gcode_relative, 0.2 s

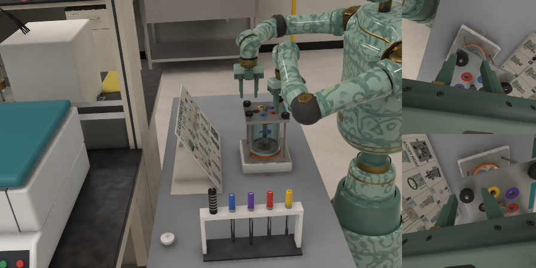R 474 -129 270, 0 1 -100, -100 5 0, 44. L 362 10 269, 1 0 -100, 96 27 1, 44. Base. Camera 616 1402 982, 3 -87 -50, -100 0 -6

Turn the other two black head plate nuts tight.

T1 G91 G1 X-5.9 Y-7.1 Z-0.6 A0.1 B0.0 C16.3 S43.9
T2 G91 G1 X9.0 Y5.1 Z-0.7 A0.0 B0.1 C16.7 S44.0
